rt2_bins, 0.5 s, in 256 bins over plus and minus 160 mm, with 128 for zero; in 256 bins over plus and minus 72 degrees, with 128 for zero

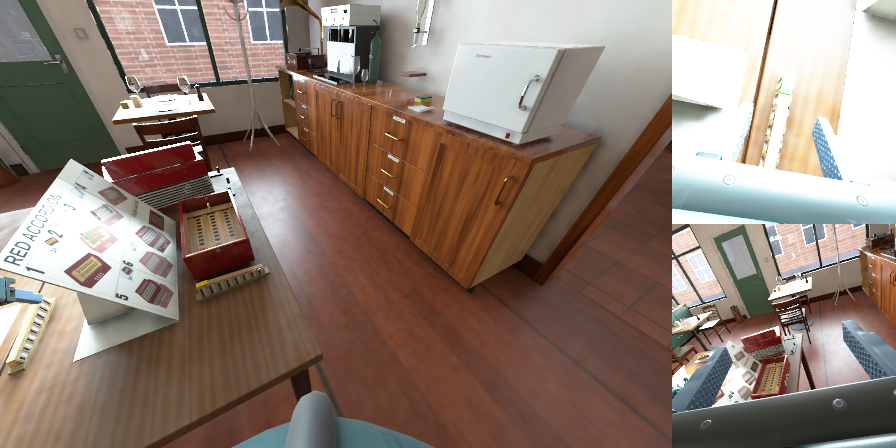R 398 -193 609, 83 56 -7, 55 -83 -8, 110. L 468 641 82, 49 21 -85, 39 -92 -1, 60. Base. Head -4 38. Camera 115 -6 534, 78 -6 -62, -7 -100 0

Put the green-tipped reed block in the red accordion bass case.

0 128 128 128 128 128 128 0 127 128 113 127 127 128 176 128 128 128 128 128
